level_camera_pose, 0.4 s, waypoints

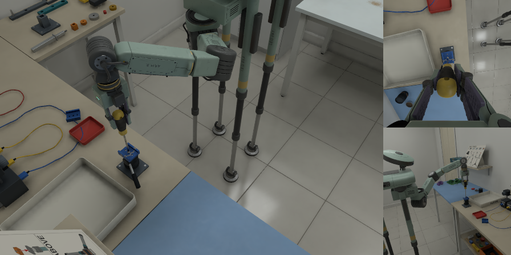R -232 760 675, 0 100 0, 76 0 65, 31. Base. Camera 1025, -1 76 65, 100 1 0
R442690419500600500576500565031 B500500500

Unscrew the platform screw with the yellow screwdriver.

R442690420500600500597500477000
